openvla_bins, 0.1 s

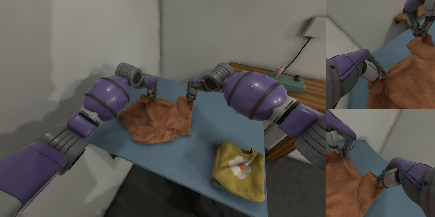R 120 -49 659, -15 65 74, -10 -76 65, 0, tips 14 42 125, 22 50 126, 4 49 126, -12 47 122. L -48 -59 695, 7 65 76, -40 71 -58, 0, tips 13 -40 124, 22 -51 126, 4 -50 126, -13 -47 122. Base. Head 8 48. Camera 545, 0 -67 -74

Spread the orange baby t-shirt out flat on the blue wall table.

127 126 122 130 128 130 1 128 128 128 128 128 128 128 128 128 128 128 128 127 127 123 130 129 127 0 128 128 128 128 128 128 128 128 128 128 128 128 128 128 128 128 128
